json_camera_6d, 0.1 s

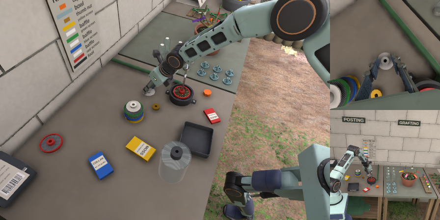R -71 -103 893, -42 28 86, 67 -54 50, 40. Base. Camera 666, 8 -62 -78
{"arm": {"position": [-0.071, -0.103, 0.893], "rotation": [-0.610, -0.791, -0.042, 0.670, -0.544, 0.505], "gripper": 0.040}, "base": [0.000, 0.000, 0.000]}

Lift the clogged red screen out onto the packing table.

{"arm": {"position": [-0.069, -0.118, 0.874], "rotation": [-0.610, -0.791, -0.042, 0.670, -0.544, 0.505], "gripper": 0.040}, "base": [0.000, 0.000, 0.000]}
